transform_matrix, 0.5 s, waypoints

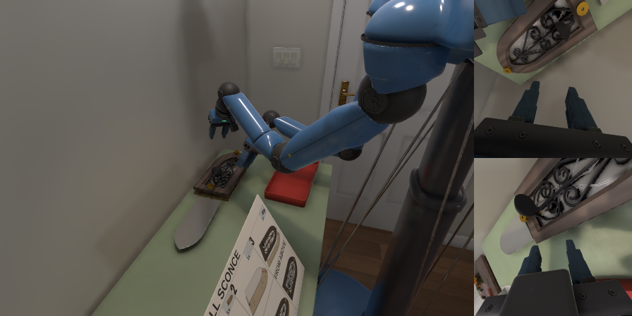R 524 -126 114, 39 47 -79, -24 -78 -58, 42. L 629 -117 245, 37 -22 -90, 72 68 14, 43. Base. Camera 145 800 766, 34 -78 -53, -92 -38 -4
right matrix: 0.889 -0.236 0.392 0.524 -0.416 -0.776 0.474 -0.126 0.192 -0.585 -0.788 0.114; gripper: 0.042
left matrix: -0.584 0.721 0.374 0.629 0.701 0.680 -0.216 -0.117 -0.410 0.136 -0.902 0.245; gripper: 0.043
base: 0.000 0.000 0.000

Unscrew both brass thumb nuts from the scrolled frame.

right matrix: 0.468 -0.853 0.228 0.596 -0.882 -0.439 0.168 -0.247 -0.043 -0.280 -0.959 0.121
left matrix: -0.314 0.928 0.200 0.636 0.936 0.338 -0.098 -0.042 -0.159 0.157 -0.975 0.182
